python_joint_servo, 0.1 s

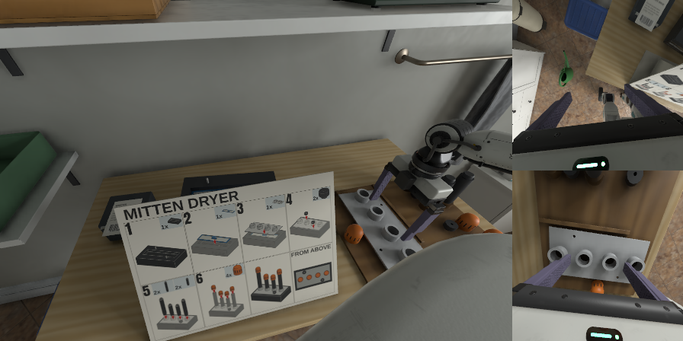R joints 100 111 -114 106 -93 76 106, 256 -558 67, 2 7 -100, -94 34 0, 128. L joints 115 60 -96 117 108 -98 69, 381 260 275, 0 0 -100, 20 -98 0, 128. Torso joints 393. Base. Head -32 42. Camera 141 -44 569, 63 -39 -67, -53 -85 0
right.servo_j([1.746, 1.930, -1.985, 1.842, -1.631, 1.332, 1.842])
right.gripper.move(0.128)
left.servo_j([2.002, 1.049, -1.682, 2.048, 1.884, -1.707, 1.207])
left.gripper.move(0.128)
torso.move(0.393)
base.move(0.000, 0.000, 0.000)
head.move(-0.559, 0.734)

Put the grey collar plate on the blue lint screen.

right.servo_j([1.737, 1.918, -2.010, 1.834, -1.633, 1.298, 1.844])
left.servo_j([2.002, 1.048, -1.682, 2.048, 1.884, -1.707, 1.208])
